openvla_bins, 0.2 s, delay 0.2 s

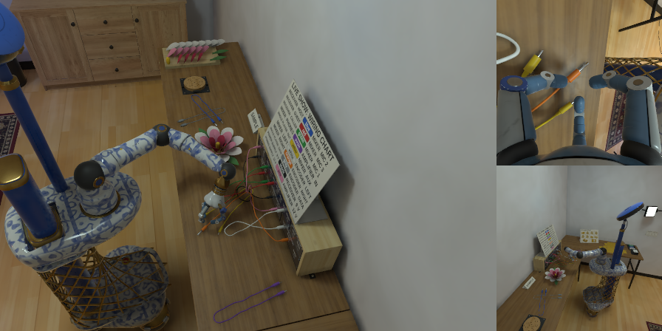R -186 243 1635, -39 87 30, -92 -38 -11, 35, tips 0 -27 133, 21 12 133, -21 12 133. Base. Camera 1430, 5 -67 -74

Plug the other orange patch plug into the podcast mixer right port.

127 132 131 128 129 129 46 128 128 128 127 127 127 130 127 127 128 128 128
